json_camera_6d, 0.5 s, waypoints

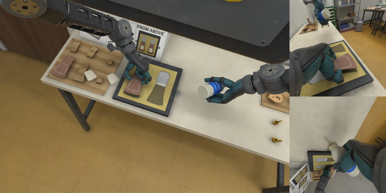R 233 -46 783, -83 -37 41, -9 83 56, 12, tips 16 32 123, 21 58 123, 4 60 123, -12 63 121. L -38 -60 888, -19 77 61, -95 -31 10, 27, tips 17 -18 107, 16 -77 108, 6 -44 69, -10 -40 61. Base. Camera 793, 5 -46 -88
{"right": {"position": [0.233, -0.046, 0.783], "rotation": [0.548, -0.426, 0.720, -0.090, 0.825, 0.557], "gripper": 0.012, "thumb": [0.016, 0.032, 0.123], "index": [0.021, 0.058, 0.123], "middle": [0.004, 0.060, 0.123], "ring": [-0.012, 0.063, 0.121]}, "left": {"position": [-0.038, -0.060, 0.888], "rotation": [-0.268, 0.555, -0.788, -0.945, -0.309, 0.104], "gripper": 0.027, "thumb": [0.017, -0.018, 0.107], "index": [0.016, -0.077, 0.108], "middle": [0.006, -0.044, 0.069], "ring": [-0.010, -0.040, 0.061]}, "base": [0.000, 0.000, 0.000]}

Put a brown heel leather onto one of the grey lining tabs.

{"right": {"position": [0.233, -0.046, 0.783], "rotation": [0.548, -0.425, 0.720, -0.090, 0.826, 0.556], "gripper": 0.000, "thumb": [0.017, 0.042, 0.120], "index": [0.020, 0.052, 0.122], "middle": [0.004, 0.060, 0.123], "ring": [-0.013, 0.062, 0.121]}, "left": {"position": [-0.039, -0.056, 0.895], "rotation": [-0.271, 0.545, -0.793, -0.946, -0.305, 0.114], "gripper": 0.024, "thumb": [0.016, -0.020, 0.106], "index": [0.016, -0.073, 0.107], "middle": [0.006, -0.044, 0.069], "ring": [-0.010, -0.040, 0.061]}, "base": [0.000, 0.000, 0.000]}
